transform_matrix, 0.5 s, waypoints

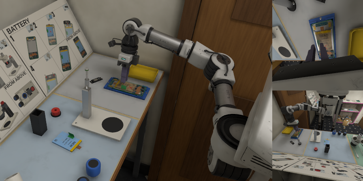R 733 -250 924, -4 20 -98, 20 -96 -21, 17. Base. Camera 281 561 1577, 34 -72 -61, -86 -50 10
matrix: 0.980 0.197 -0.038 0.733 0.201 -0.958 0.204 -0.250 0.004 -0.208 -0.978 0.924; gripper: 0.017
base: 0.000 0.000 0.000

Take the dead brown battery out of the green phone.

matrix: 0.981 0.189 -0.041 0.729 0.193 -0.958 0.212 -0.246 0.001 -0.215 -0.977 0.893
